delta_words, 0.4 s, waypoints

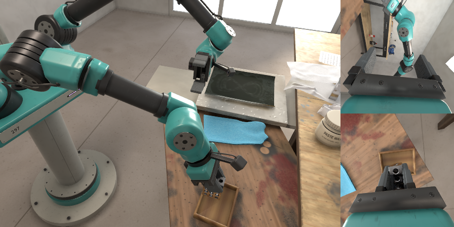R 123 561 333, 47 86 -18, -36 0 -93, 25. L 93 449 654, -32 0 -95, 0 -100 0, 94. Camera 680, 0 68 73, 100 0 0

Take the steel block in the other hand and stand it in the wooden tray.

R right 22 down 38 near 3 tipaway 0 close 25 L right 0 tipaway 0
